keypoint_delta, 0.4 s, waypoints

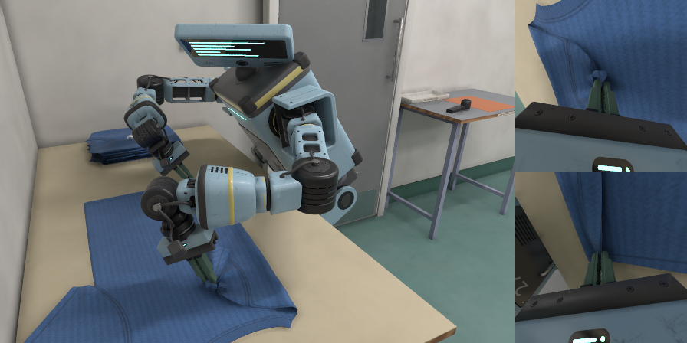R -232 542 1158, 50 83 24, -74 56 -37, 4. L -106 543 652, 40 91 -4, -91 40 7, 4. Base. Camera 572, 0 41 91, 100 0 0

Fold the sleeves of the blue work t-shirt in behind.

R499496498486513494491505497 L500500500496502500504498499 B500500500
